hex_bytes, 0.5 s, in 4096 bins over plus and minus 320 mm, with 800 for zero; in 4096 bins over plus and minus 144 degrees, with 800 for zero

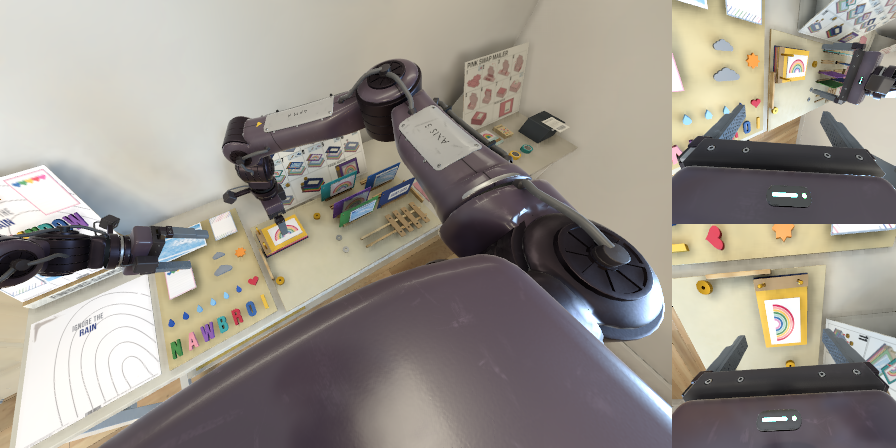R -182 577 384, 0 100 1, -51 -1 86, 110. L -350 505 237, 61 71 35, 61 -71 36, 110. Base. Head -31 58. Camera 702, 0 85 53, 100 0 0

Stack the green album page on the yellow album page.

4767AA7987F98027FBB1280180280280080080000A800800800800800
